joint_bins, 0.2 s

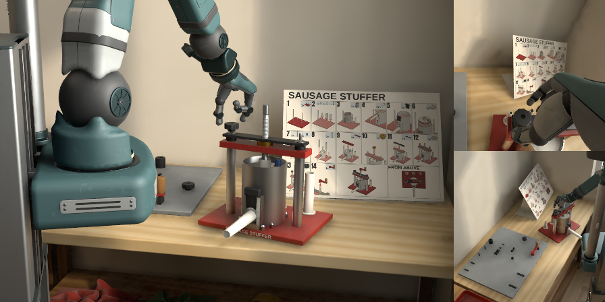R joints -46 8 135 -5 32, 363 360 1098, -12 33 -94, 93 36 1, 31, tips 15 15 124, 15 78 126, 7 43 74. Torso joints 730. Base. Camera 63 -1047 1391, 19 95 -25, 98 -20 1

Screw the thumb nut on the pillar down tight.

127 126 129 129 113 82 128 128 128 128 128 128 128 128 128 128 128 128 128
